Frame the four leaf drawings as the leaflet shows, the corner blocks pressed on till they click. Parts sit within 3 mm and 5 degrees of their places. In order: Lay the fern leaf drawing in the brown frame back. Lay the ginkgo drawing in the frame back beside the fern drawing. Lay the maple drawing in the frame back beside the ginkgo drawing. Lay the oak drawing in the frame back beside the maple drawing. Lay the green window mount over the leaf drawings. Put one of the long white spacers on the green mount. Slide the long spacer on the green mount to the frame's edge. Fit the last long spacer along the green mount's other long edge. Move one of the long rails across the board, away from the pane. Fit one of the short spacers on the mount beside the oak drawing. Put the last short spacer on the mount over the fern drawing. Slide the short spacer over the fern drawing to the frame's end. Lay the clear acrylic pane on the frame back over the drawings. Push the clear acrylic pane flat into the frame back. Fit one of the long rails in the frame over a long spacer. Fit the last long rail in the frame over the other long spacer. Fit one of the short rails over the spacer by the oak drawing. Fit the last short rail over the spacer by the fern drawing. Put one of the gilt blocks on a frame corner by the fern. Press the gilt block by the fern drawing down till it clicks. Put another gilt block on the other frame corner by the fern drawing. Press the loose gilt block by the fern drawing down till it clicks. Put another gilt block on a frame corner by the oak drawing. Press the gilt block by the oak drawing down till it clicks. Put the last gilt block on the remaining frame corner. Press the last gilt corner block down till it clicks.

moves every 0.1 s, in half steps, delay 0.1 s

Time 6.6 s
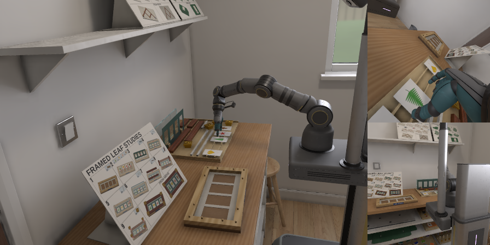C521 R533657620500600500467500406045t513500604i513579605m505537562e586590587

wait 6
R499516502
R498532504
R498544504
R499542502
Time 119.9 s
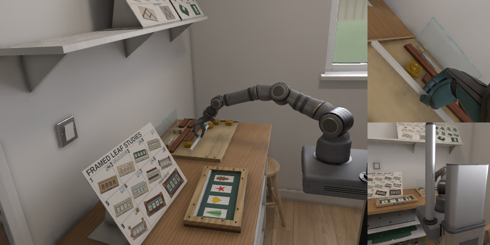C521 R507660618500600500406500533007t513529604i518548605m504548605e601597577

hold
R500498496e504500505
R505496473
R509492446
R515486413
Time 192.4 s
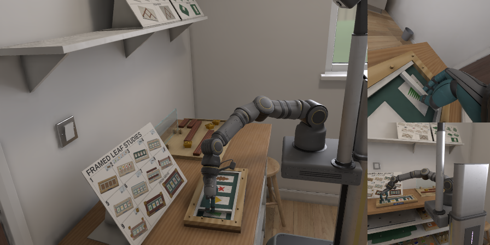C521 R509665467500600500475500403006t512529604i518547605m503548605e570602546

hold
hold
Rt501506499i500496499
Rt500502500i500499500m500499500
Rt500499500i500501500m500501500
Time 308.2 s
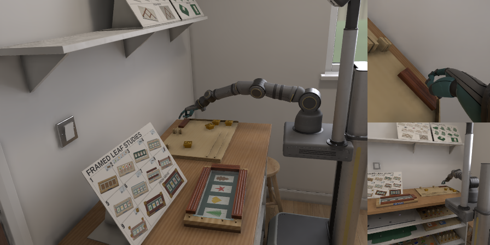C521 R492665692475597508409474532000t527566579i524593602m504534554e590606639

R500536500
R502524501
R509512500
R515506497
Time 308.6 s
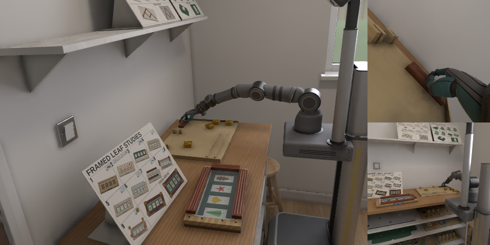C521 R492671692475597508409474532000t527566579i524593602m504534554e590610640

R524500492e505456494
R532500490e511446497
R539498486i500499500e519438503
R539500486e528442512
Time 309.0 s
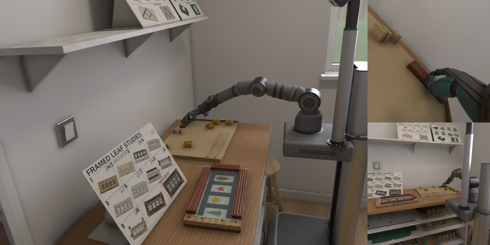C521 R496671691475596508409474532000t527566579i524593602m504534554e591604639

R540500484
R539500486
R539500486
R540502484
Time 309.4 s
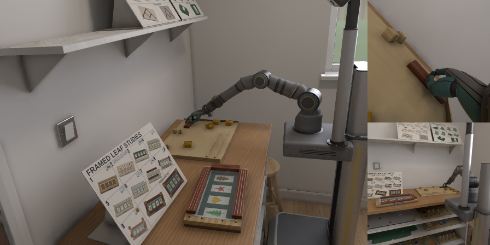C521 R502671689475596509409474533000t527566579i524592602m504534554e596595643

R540504484499500497500e574488576
R537500485e581502584
R528494490500500500500e564508564
Re536506534
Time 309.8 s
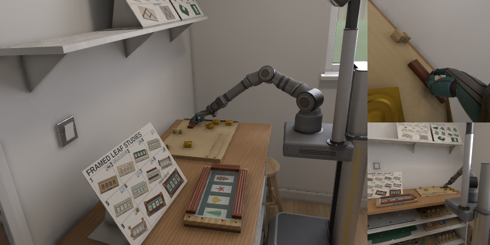C521 R509672686476597508409475533000t527566578i524593601m504534554e606592653

R504494497
R497490501500498500500
R496478500e468464452
R497464501e457450426
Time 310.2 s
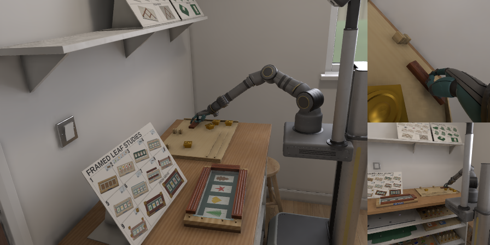C521 R509670686476597509409474532000t527566579i524592602m504534554e610592657

R497450501
R499444502
R499456502
hold
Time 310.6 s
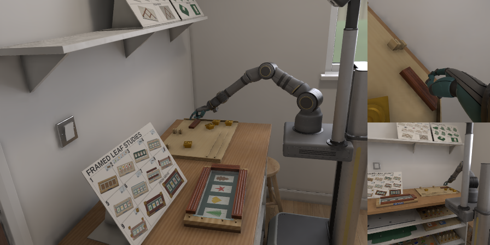C521 R509663686475597508409474532000t527566579i524592602m504534554e604584645

hold
hold
hold
Rt500499501
Rt500490511i498500501m500498507
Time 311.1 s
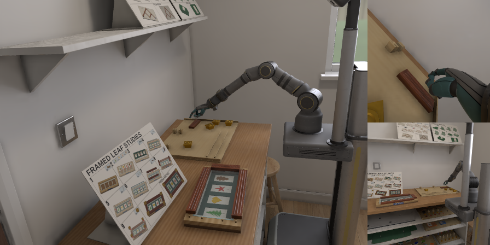C521 R509661686475597509409474532000t527566579i524592602m504534554e603582642

Rt497470523i496498502m500504528
Rt491440525i495497502m499526546
Rt489441515i495497501m499555541
Rt488452502i497498501m499551523
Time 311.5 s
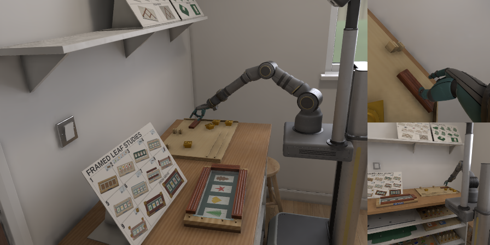C521 R509661686476597509409474532029t523526606i520590604m504545593e603582642

Rt492474496
Rt496487497m500512499
hold
hold
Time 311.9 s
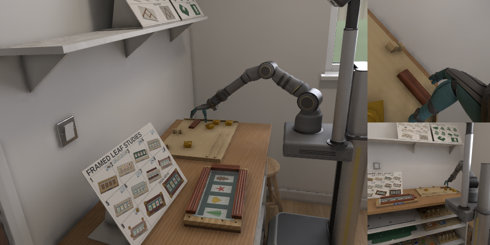C521 R509661686476597509409474532081t513490604i518589604m503588605e603582642

R493490501496502494500t500509501i500496501m500496500
R484476501494504486500t500512501i500490501m500489500
R471460499489506477500t500512501i500488501m500488500
R466450496489508469500t500512500i500488500m500488500
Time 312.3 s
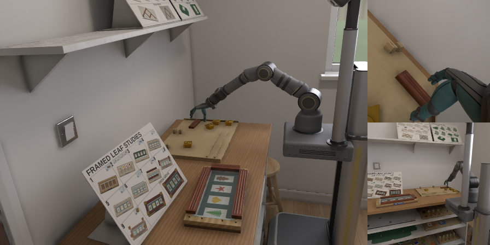C521 R507659686480598506408479534070t513499605i518581606m503582605e600583638

R466458496490510468500t500511500i500489500m500488500
R471476496490510470500t500503500i500499500m500499500
R481504497495508479500t500511499i500494500m500496500
R490524497497504489500t500503500i500496500m500496500
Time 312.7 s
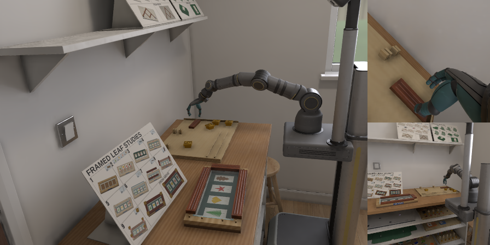C521 R503653685497600501408497539051t513508605i518572606m503572605e591593630

R497524501i500496500
Rt500504500i500498500m500498500
Rt500499500m500499500
Rm500499500
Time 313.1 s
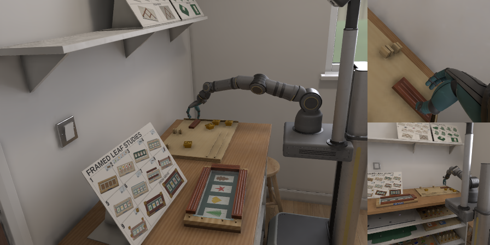C521 R502657685500600500408500540041t513514605i518567606m503568605e589598631

hold
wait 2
R501516498
R504532497
R504544497
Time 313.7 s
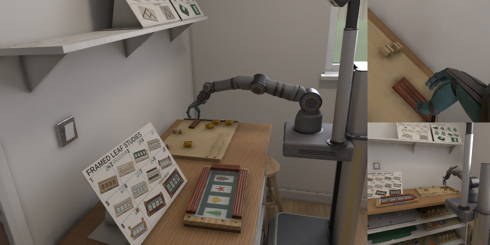C521 R502658685500600500408500540042t513512604i518567606m503567605e589598631

R502542501
R500536500
R500528500
R502516501
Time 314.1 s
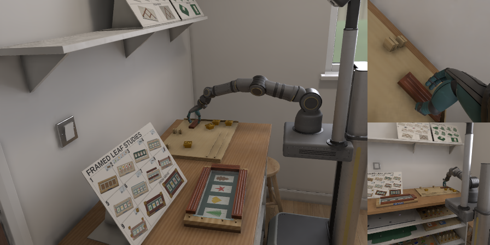C521 R502665685500600500408500540042t513512604i518567606m503567605e589600631

R502508501
hold
hold
hold
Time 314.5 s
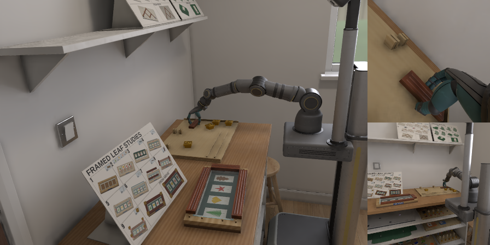C521 R502667685500600500408500540042t513512604i518567606m503567605e588601632

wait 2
Rt500505500i500495500m500495500
hold
Ri500494500m500495500
Rt500504500i500494500m500495500
Rt500504500i500494500m500495500
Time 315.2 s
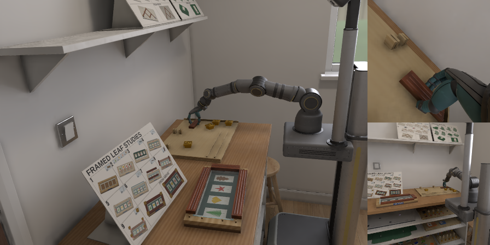C521 R502667685500600500408500540033t513516604i518562606m503562605e588601631

Rt499500500i500498500m500499500
Rt500510498i500493498m500498499
Rt502521495i500487496m500495498
Rt503528491i499482494m500492497
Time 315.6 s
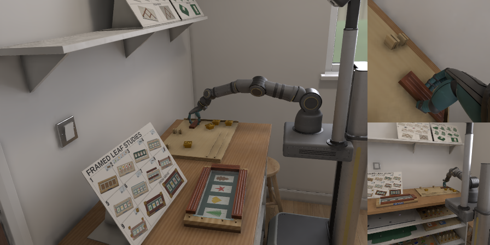C521 R502667685500600500408500540031t513516605i518559606m503560605e588601631

Rm500492497
R500488500t503528491i499481494m500490497
R500472500t503527491
R500460500
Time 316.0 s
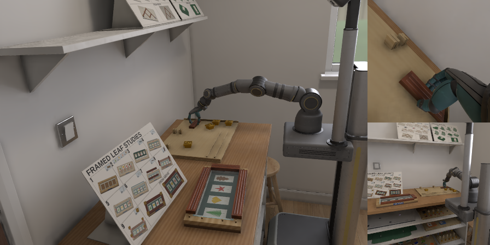C521 R502667685500600500408500540028t513518604i517559605m503559605e588601631

R502456501
R502466501501500498500
hold
R500490500
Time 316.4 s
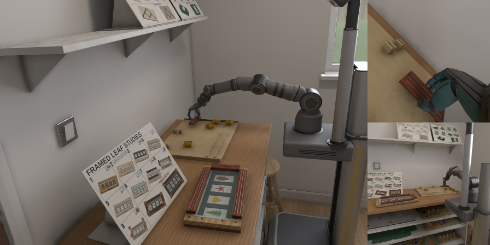C521 R502660685500600500408500540028t513518604i517559605m503559605e589598631

hold
hold
hold
R504494475499492502500
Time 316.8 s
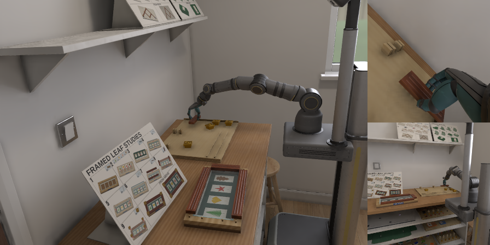C521 R502659685501600500408501540028t513518604i517559605m503559605e589598631

R509490444499484502500
R513486405500472500500
R518484381500466500500e523422442
R518482368500462500500
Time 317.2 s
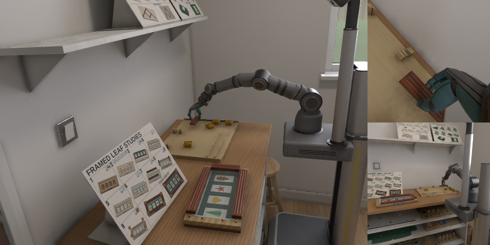C521 R503658675500600501405500530028t513518604i517559605m503559605e590591627

R521482362500462500500
R521480362498460499500
R521482362498460499500
R521480362498460499500
